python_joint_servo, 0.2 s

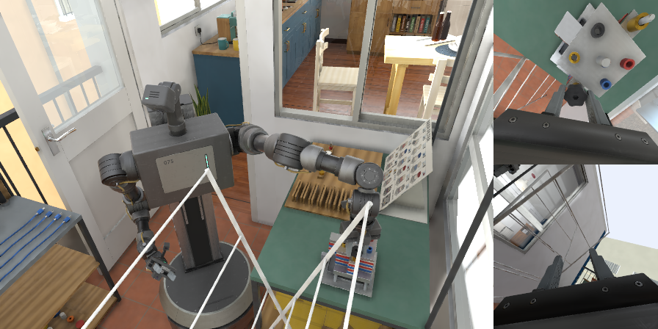R joints -33 -4 0 109 -21 47 116, 344 -174 785, 81 19 55, -31 -67 68, 50. L joints 115 1 121 56 78 37 -159, 633 426 962, 0 0 -100, 25 97 0, 38. Torso joints 624. Base. Camera 1220 -91 1862, -77 23 -59, 33 94 -6
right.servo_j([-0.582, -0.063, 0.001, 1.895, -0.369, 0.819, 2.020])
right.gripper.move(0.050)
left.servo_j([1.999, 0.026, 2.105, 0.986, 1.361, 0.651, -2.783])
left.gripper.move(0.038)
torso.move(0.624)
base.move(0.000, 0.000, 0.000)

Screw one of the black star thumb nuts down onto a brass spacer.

left.servo_j([1.999, 0.024, 2.106, 0.985, 1.361, 0.651, -2.781])
left.gripper.move(0.054)
